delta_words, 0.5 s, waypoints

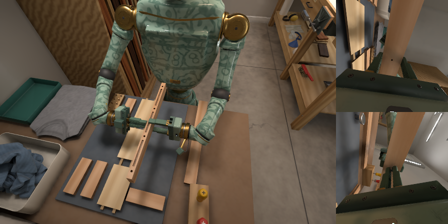R -120 603 388, 97 -1 -23, 11 -86 49, 7. L -84 603 381, -97 2 23, -2 -100 1, 50. Base. Camera 1569, -3 80 60, 100 3 0

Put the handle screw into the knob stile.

R right 6 near 2 close 7 L up 1 tipaway 0 close 10
